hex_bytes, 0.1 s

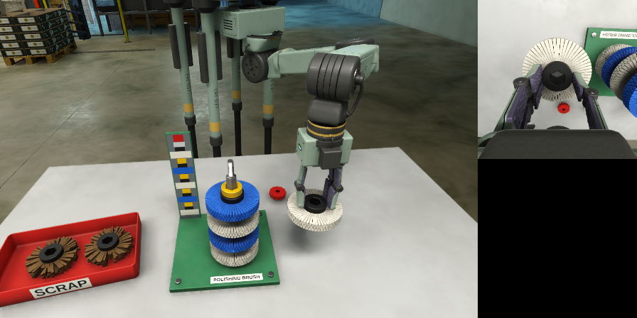R 144 392 460, 0 100 -1, -100 0 -10, 46. Base. Camera 563, -1 54 84, 100 3 0

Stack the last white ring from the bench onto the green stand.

7FA83C6DB800800800B0A800800800
